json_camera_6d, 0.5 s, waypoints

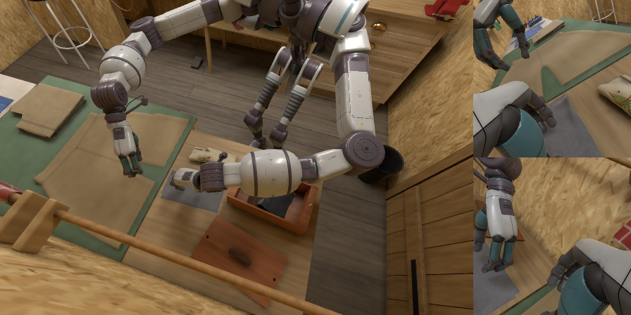R -365 24 824, 2 65 76, 20 74 -64, 44, tips 21 26 153, 30 90 154, 6 91 154. L -179 116 888, -2 47 88, 96 25 -11, 50, tips 21 -23 153, 30 -93 155, 6 -93 155. Camera 1690, 2 -48 -88
{"right": {"position": [-0.365, 0.024, 0.824], "rotation": [0.979, -0.166, 0.118, 0.202, 0.741, -0.641], "gripper": 0.044, "thumb": [0.021, 0.026, 0.153], "index": [0.030, 0.090, 0.154], "middle": [0.006, 0.091, 0.154]}, "left": {"position": [-0.179, 0.116, 0.888], "rotation": [0.273, -0.848, 0.455, 0.962, 0.250, -0.111], "gripper": 0.050, "thumb": [0.021, -0.023, 0.153], "index": [0.030, -0.093, 0.155], "middle": [0.006, -0.093, 0.155]}}

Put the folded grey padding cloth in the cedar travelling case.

{"right": {"position": [-0.365, 0.024, 0.823], "rotation": [0.979, -0.166, 0.118, 0.202, 0.741, -0.641], "gripper": 0.044, "thumb": [0.021, 0.026, 0.153], "index": [0.030, 0.090, 0.154], "middle": [0.006, 0.091, 0.154]}, "left": {"position": [-0.179, 0.130, 0.915], "rotation": [0.268, -0.850, 0.454, 0.963, 0.246, -0.109], "gripper": 0.051, "thumb": [0.022, -0.023, 0.153], "index": [0.030, -0.093, 0.155], "middle": [0.006, -0.093, 0.155]}}
